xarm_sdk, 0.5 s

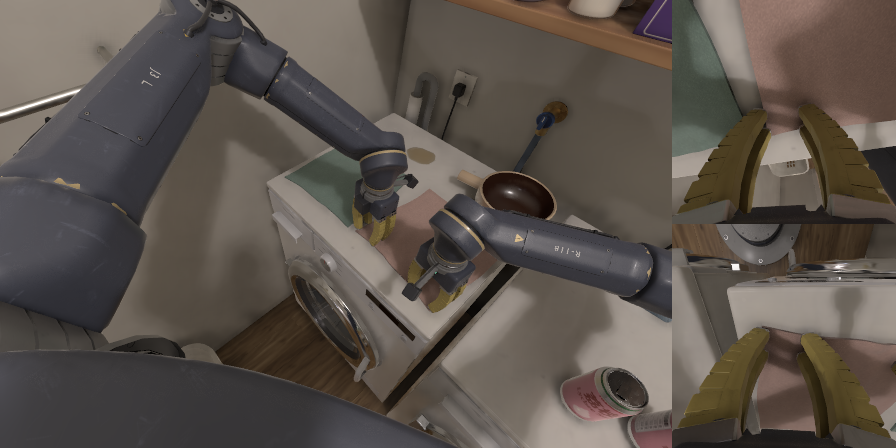R 434 -54 11, 0 0 -100, 56 83 0, 39. L 549 112 12, 0 1 -100, -57 -82 -1, 39. Head 21 52. Camera 90 27 628, 57 22 -79, 36 -93 0
right.set_servo_cartesian([434.2, -54.1, 10.9, 180.0, 0.1, 145.7])
right.set_gripper_position(298)
left.set_servo_cartesian([548.9, 111.5, 12.0, -179.6, 0.2, -34.7])
left.set_gripper_position(297)
head.move(21.1, 52.0)

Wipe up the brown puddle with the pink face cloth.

right.set_servo_cartesian([434.2, -54.1, 7.5, 179.9, 0.2, 145.7])
right.set_gripper_position(292)
left.set_servo_cartesian([548.9, 111.8, 8.3, -179.6, 0.1, -34.7])
left.set_gripper_position(291)
